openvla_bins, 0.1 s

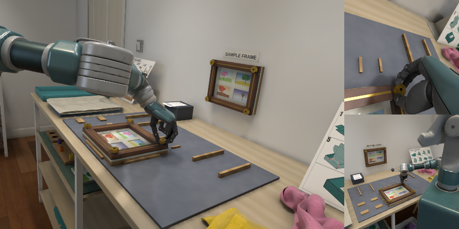R -35 84 882, -9 95 29, 100 9 3, 15, tips 12 33 123, 24 60 124, 5 65 125, -10 43 56, -22 42 51. Base. Camera 1188, 10 -96 -27

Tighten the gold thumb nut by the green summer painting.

128 128 128 127 140 131 1 128 128 128 128 128 128 128 128 128 128 128 128 128 128 128 128 128 128
